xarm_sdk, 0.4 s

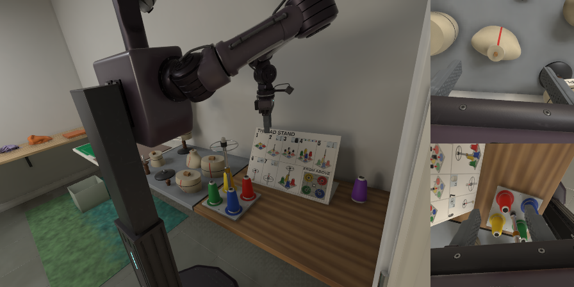R 414 -225 363, 0 0 -100, -92 -40 0, 60. L 446 422 292, 0 0 -100, 0 100 0, 110. Base. Camera -304 -656 645, 64 67 -37, 68 -72 -14
right.set_servo_cartesian([414.1, -224.9, 362.9, -179.8, -0.1, -66.5])
right.set_gripper_position(464)
left.set_servo_cartesian([446.2, 422.5, 291.9, -180.0, -0.1, -180.0])
left.set_gripper_position(850)
base.move(0.0, 0.0, 0.0)

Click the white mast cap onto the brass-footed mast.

finish()
